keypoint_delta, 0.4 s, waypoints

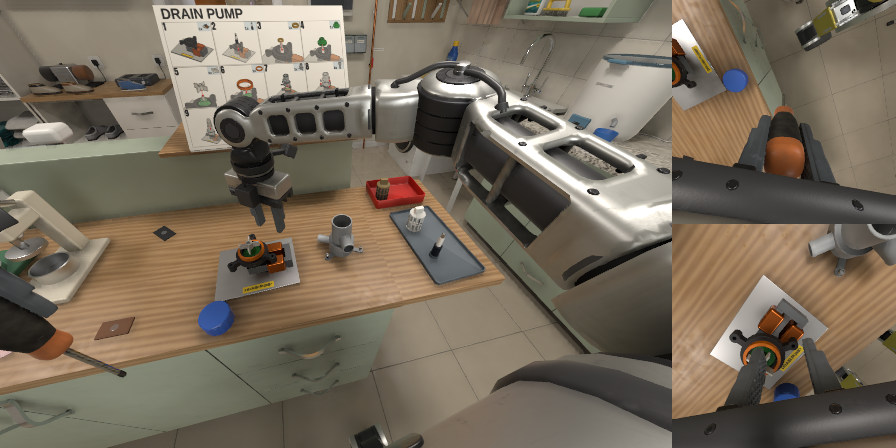R -141 332 349, 0 100 0, 92 0 -39, 40. L -270 186 74, 2 100 -2, -38 -1 -93, 29. Base. Head -20 44. Camera 473, 0 69 72, 100 0 0

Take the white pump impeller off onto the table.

R448509483506500504492500496 L500500500511500527489500473 B500500500 E501500
